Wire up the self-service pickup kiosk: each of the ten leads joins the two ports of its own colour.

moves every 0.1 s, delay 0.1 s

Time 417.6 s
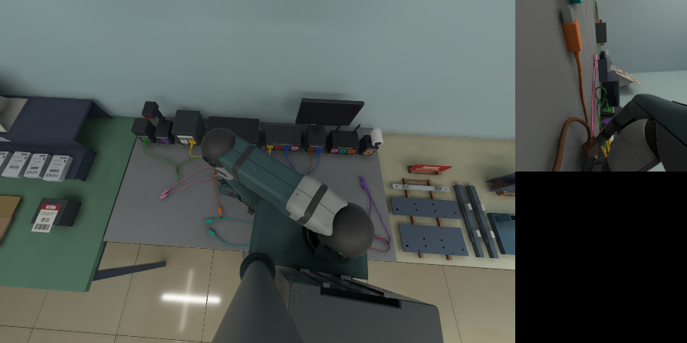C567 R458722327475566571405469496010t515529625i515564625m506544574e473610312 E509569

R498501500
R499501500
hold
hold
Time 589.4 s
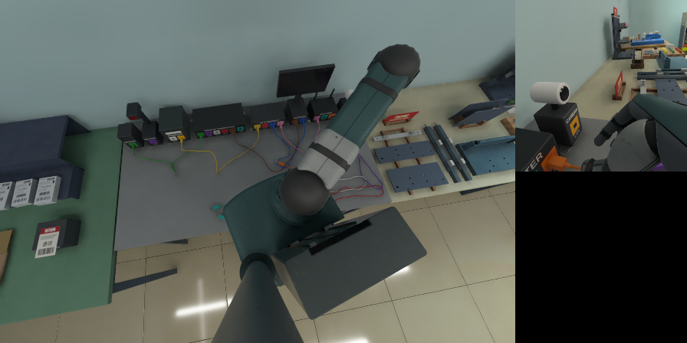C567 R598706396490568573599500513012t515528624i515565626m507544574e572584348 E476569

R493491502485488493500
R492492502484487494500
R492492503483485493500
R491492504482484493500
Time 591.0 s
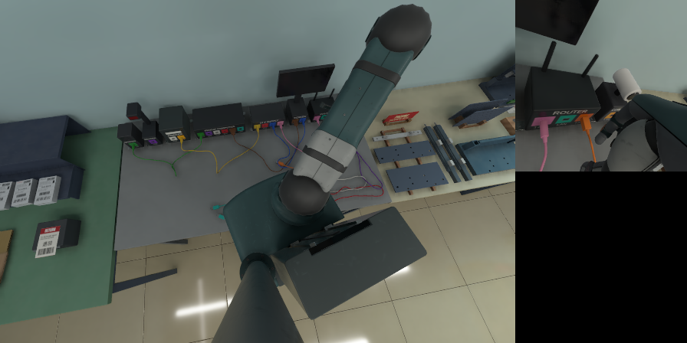C567 R587700396491600497560508580016t515525624i515568626m507544574e560564344 E476569

R489498503486477496500
R490498503487477496500
R489497503488477497500
R489497503488478498500
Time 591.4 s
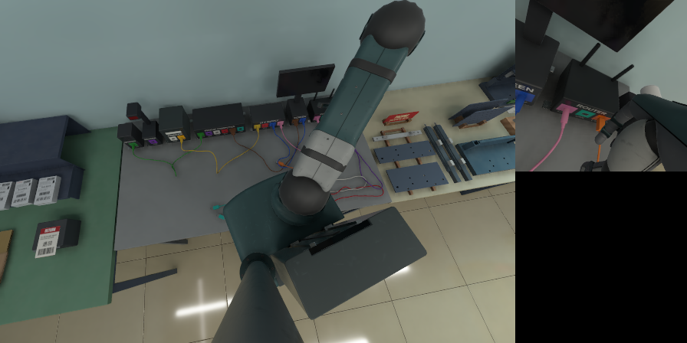C567 R583699397501597476533522592016t515525624i515568626m507544574e557563346 E476569

R490497502489479498500
R490498502490480499500
R490498501491481499500
R491498501492482499500
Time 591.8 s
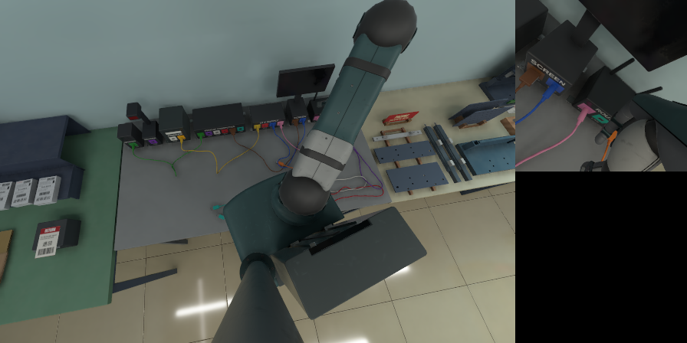C567 R580697397513592463505536593016t515525624i515568626m507544574e554563347 E476569

R494499500495488500500
R498499500498496500500
R500500500
hold
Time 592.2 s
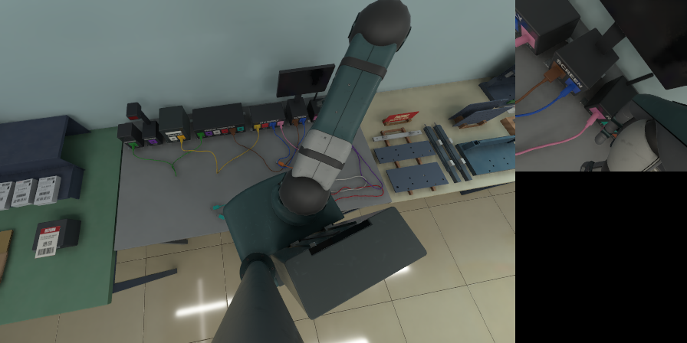C567 R577697397521589459489543590016t515525624i515568626m507544574e552564349 E476569

B500500499
B501500492
B504500478
R501500500 B507500460
B509500443
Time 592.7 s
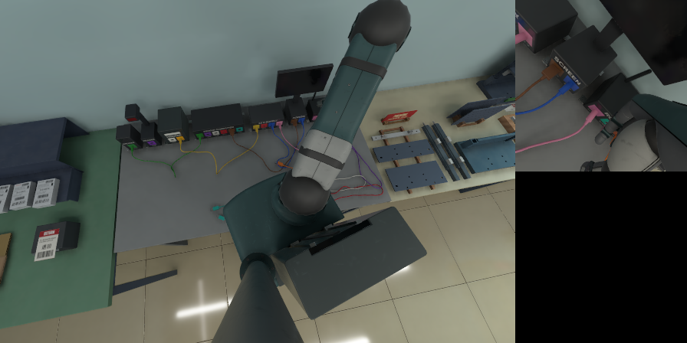C567 R578697397521589459490543590016t515525624i515568626m507544574e552564349 E476569

R501500500 B510499431
R501500499 B512499424
B512499422
B512499424
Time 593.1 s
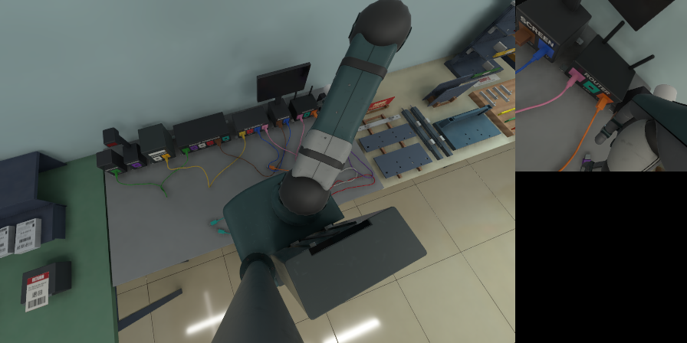C567 R578697397521589459490543590016t515525624i515568626m507544574e552564349 E476569

B511499429
B510499440
B508500453
B506500470
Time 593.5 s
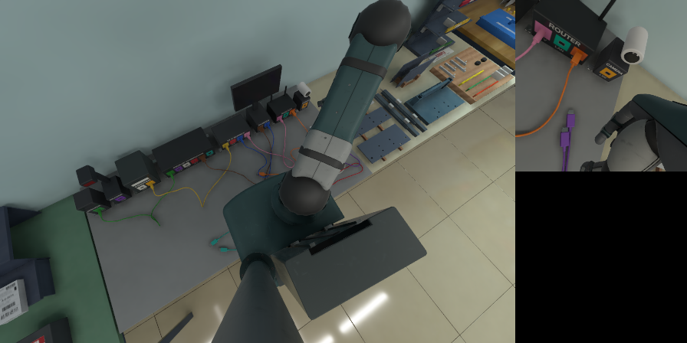C567 R578697397521589459490543590016t515525624i515568626m507544574e552564348 E476569

R499500500 B503500486
hold
R499499500
hold
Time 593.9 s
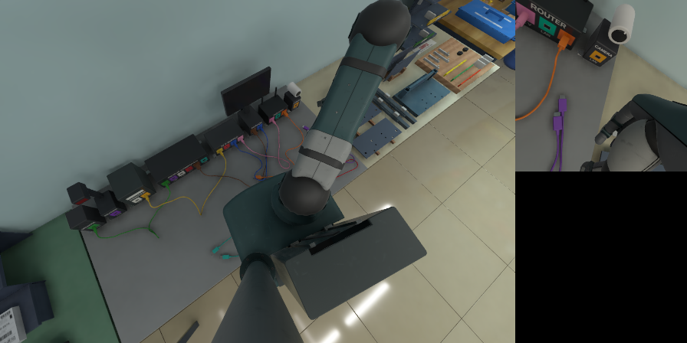C567 R578697397520589459490543590016t515525624i515568626m507544574e552564348 E476569

hold
hold
hold
R499500500499499500500
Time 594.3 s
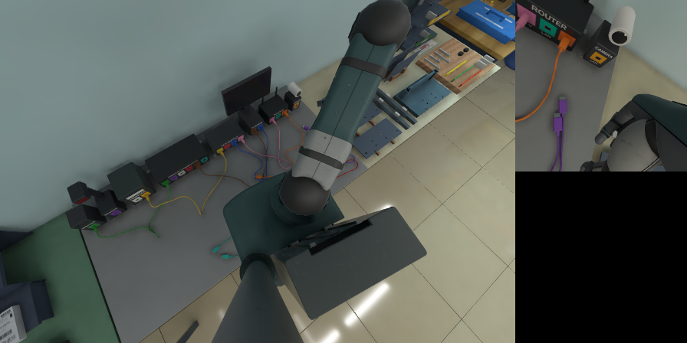C567 R578697397521589459490543590016t515525624i515568626m507544574e552564348 E476569

R496501502496492500500
R493503503493484500500
R492503504492479500500
R491503504492478500500
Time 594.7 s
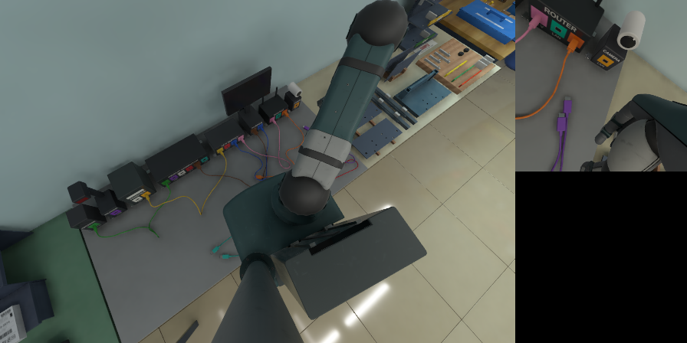C567 R576697398525587457480548586016t515525624i515568626m507544574e552565350 E476569

R491503504491478501500
R490503503491477502500
R490503504491476502500
R490503503491475503500
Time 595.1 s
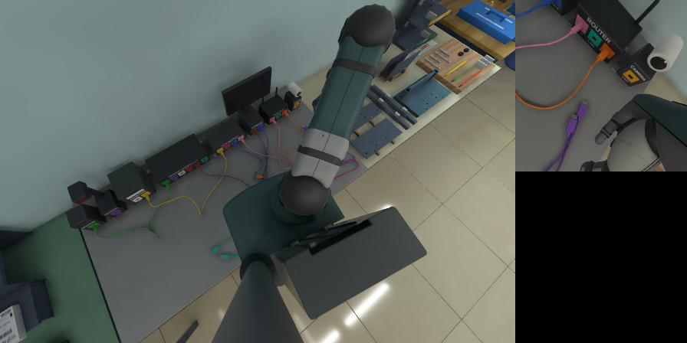C567 R573698399538582457455557569016t515525624i515568626m507544574e549569353 E476569

R490502503491475503500
R490502503491475504500
R490501504491475505500
R490501503491474505500
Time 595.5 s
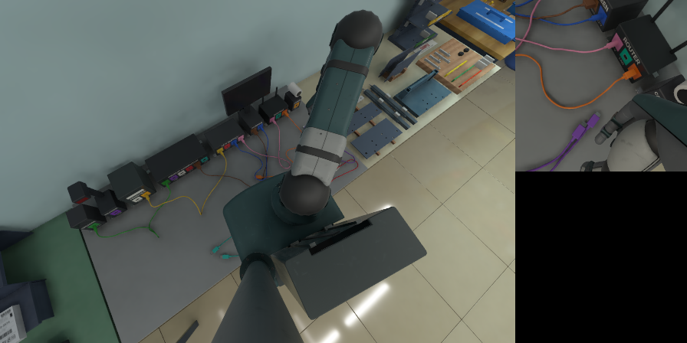C567 R569699400549579463432561540016t515525624i515568626m507544574e547573357 E476569

R491501503491475506500
R492500502492477506500
R495500502495486504500
R498500500498494502500
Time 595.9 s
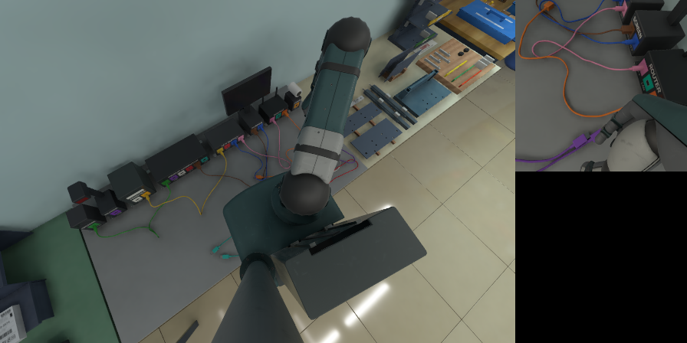C567 R566699402554579471419558506016t515525624i515568626m507544574e544578360 E476569

R498500500498493502500
R496500501496488504500
R493501503494482506500
R491501503492478508500
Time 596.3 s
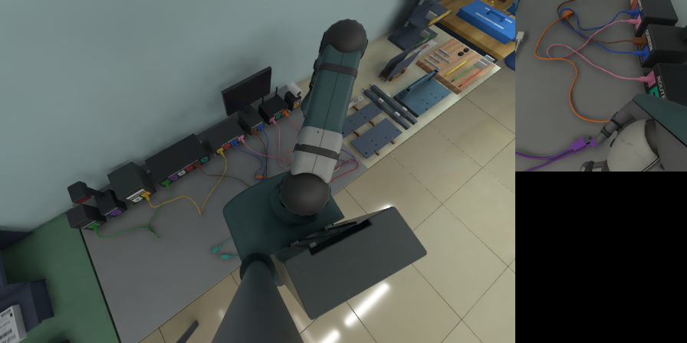C567 R565699403554580475416554493016t515525624i515568626m507544574e544580361 E476569

R491502503492476510500
R492503503492476510500
R492505503492477511500
R492506503492478512500
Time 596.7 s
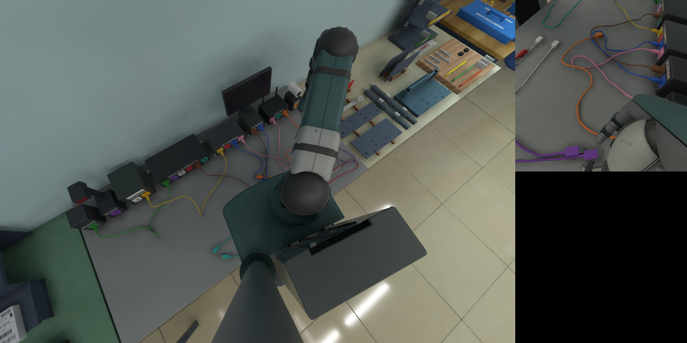C567 R561700404550585484418541460016t515525624i515568626m507544574e542586364 E476569

R493506503493480512500
R494506503494483510500
R496504502496490506500
R498503501498495503500
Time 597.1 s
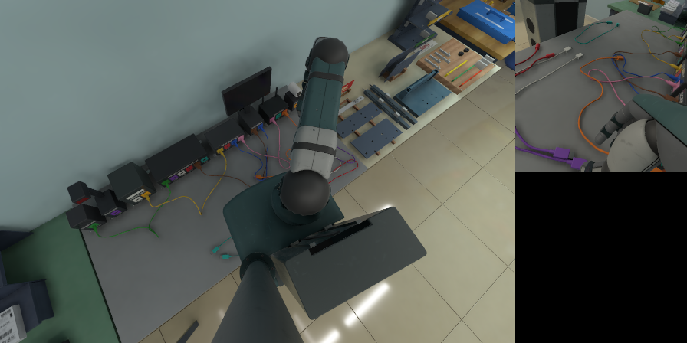C567 R558703406540591488428523434016t515525624i515568626m507544574e540594366 E476569

R497504501498493505500
R496507502496488509500
R494511503494484511500
R494513504494484512500
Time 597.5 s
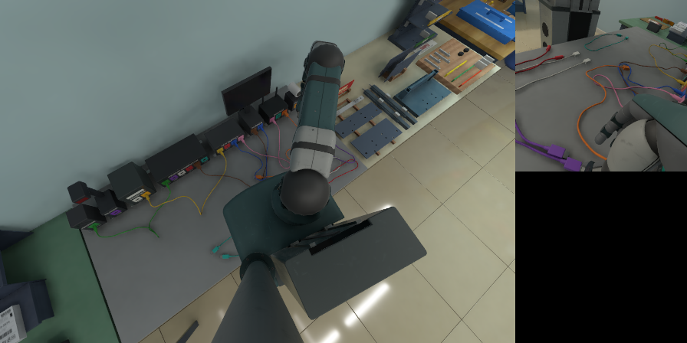C567 R556705406534593488435514425016t515525624i515568626m507544574e540599368 E476569

R495515503496488510500
R497515502497493506500
R499514501499497503500
R500511500
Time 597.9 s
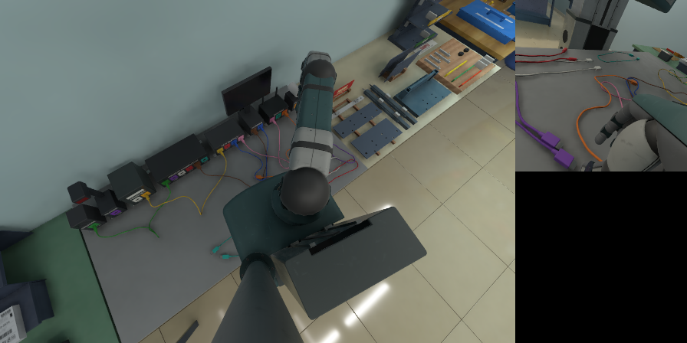C567 R554710407524596487448502415016t515525624i515568626m507544574e539611369 E476569

R500507500
R500502500
hold
hold
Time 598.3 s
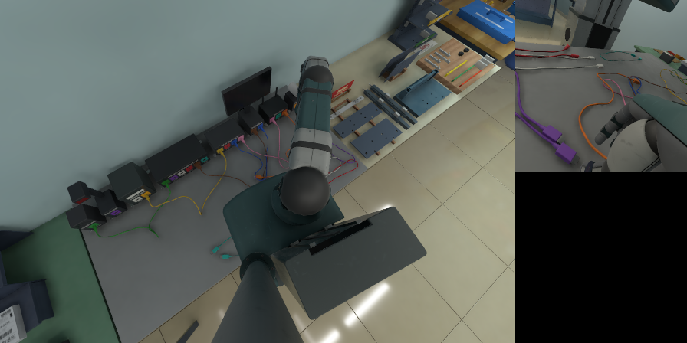C567 R554714407522597487449500414016t515525624i515568626m507544574e539614369 E476569

R504502497500501500500
R508505495500502500500
R511507493500503500500
R512508493500503500500
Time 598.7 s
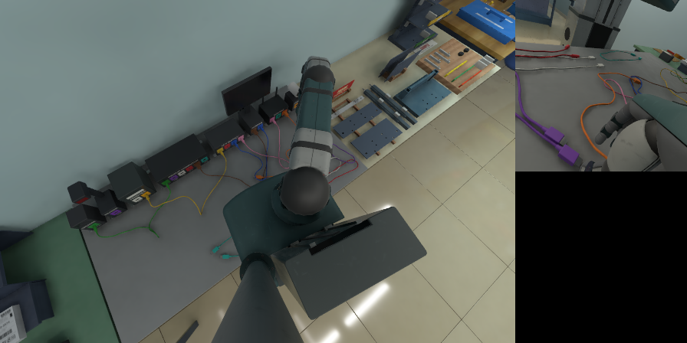C567 R555714407522597487449500414016t515525624i515568626m507544574e541614368 E476569

R512511493500503500500
R510513494500503500500
R506512496
R503510498
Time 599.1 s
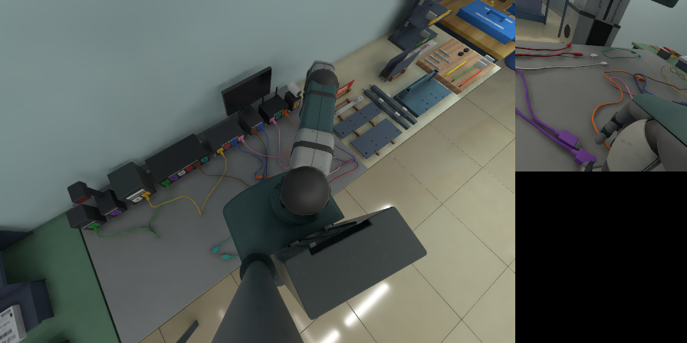C567 R560719404522597486445500417016t515525624i515568626m507544574e544617367 E476569

R500509499
R499507500
R499505500
R500502500
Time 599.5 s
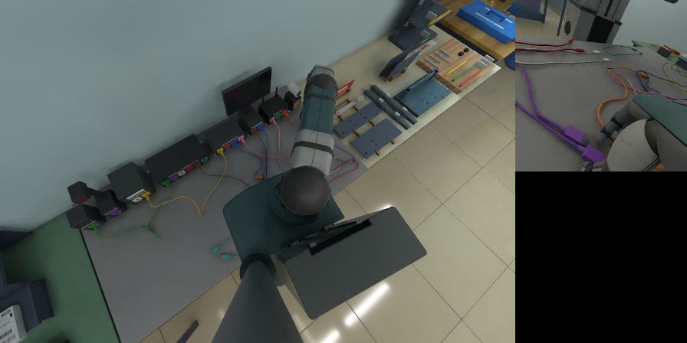C567 R561723403521597486444500417016t515525624i515568626m507544574e544620367 E476569

hold
Rt500506500i500494500
hold
Ri500493500
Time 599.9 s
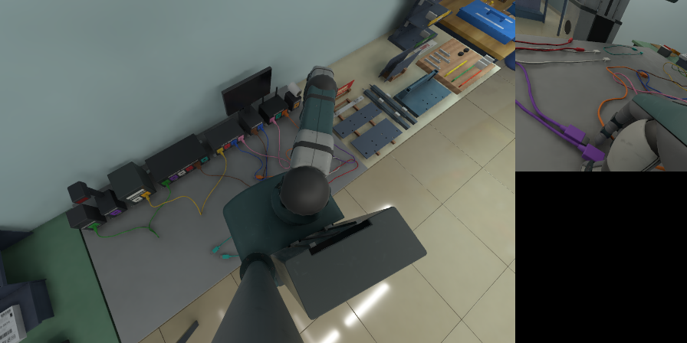C567 R561723403521597486444500417013t515527624i515566626m507544574e544621367 E476569

Rt500505500i501493500
Ri501493500
Rt500504500i501492499
Rt500502499
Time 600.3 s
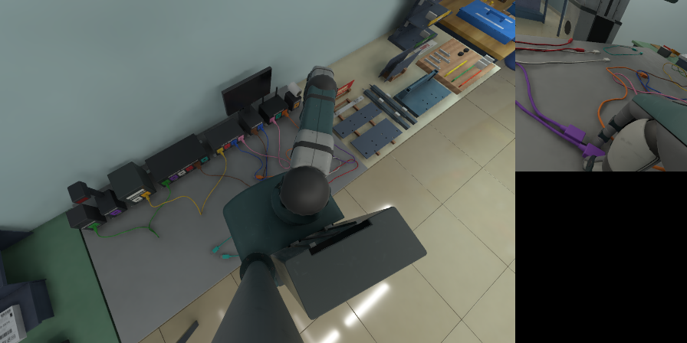C567 R561723403521597486444500417005t515532625i516561627m507544574e544621367 E476569

Rt500507497i501490496m500500498
Rt501512496i502486495m500500497
Rt501514496m500500497
Rm500500497
Rm500500497
Rt501513496i502487495m500500497
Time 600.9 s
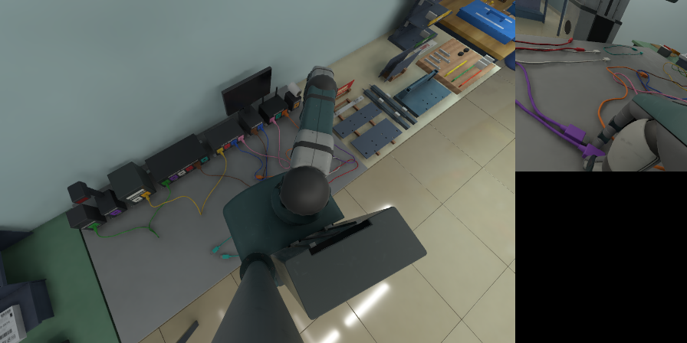C567 R561723403521597486444500417004t515532624i516558626m507544571e544621367 E476569

hold
Rm500500497
R500497500t502518494i503482493m500500497
R500491500t502520493i503481493m500500497
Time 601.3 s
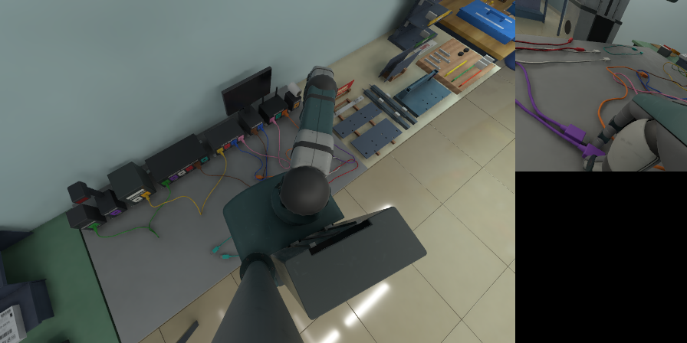C567 R561723403521597486444500417004t515532624i516558626m507544568e544621367 E476569

R500482500t502517494i503484494m500500497
R501474498t501511497i502490497m500500497
R502464496500501500500t501509498i502491497m500501498
R504454492500502500500i501491497
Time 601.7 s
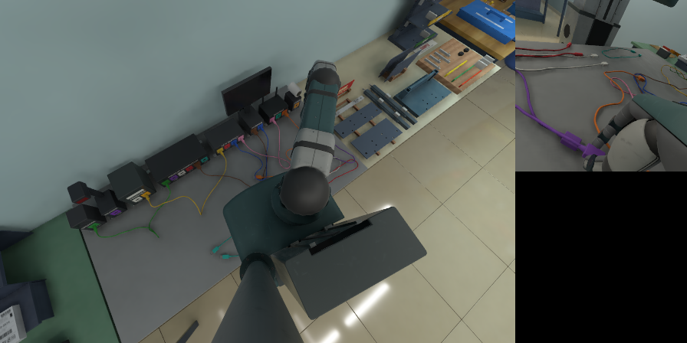C567 R561717403521597486444500417004t515533624i516559626m507545564e544613367 E476569

R504458492t501510497i501490496
R503477495499501500500t501512496i501488496
R502487497t501514495i502486495
R503480496499501500500t501509497i502491497
